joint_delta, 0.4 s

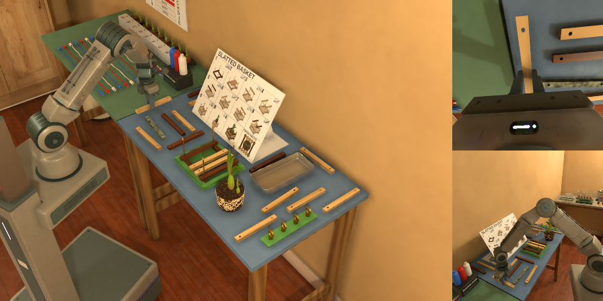R joints 22 47 32 101 -35 43 51, 585 8 38, 0 -1 -100, -38 -93 0, 17. Torso joints 512. Base. Camera -698 -1194 1298, 63 40 -66, 53 -85 -2

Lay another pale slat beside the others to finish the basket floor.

R604407542536557551401483
